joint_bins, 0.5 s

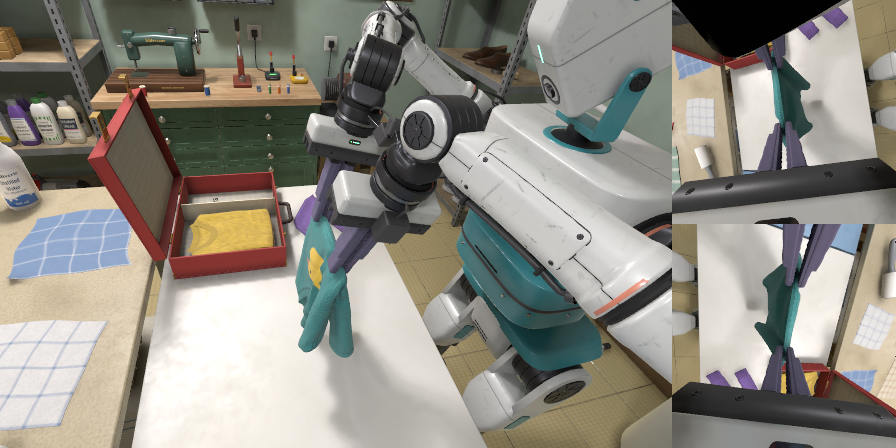R joints 127 21 -102 94 110 -84 -20, 476 -58 301, 25 0 -97, 97 1 25, 7. L joints 115 35 -88 102 -75 82 -22, 474 69 304, 25 -26 -93, -97 -1 -26, 7. Torso joints 344. Base. Camera 592 423 681, -22 -74 -63, -97 23 7

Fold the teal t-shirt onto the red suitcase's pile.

128 128 128 128 128 128 128 14 128 128 128 128 128 128 128 15 128 128 128 128
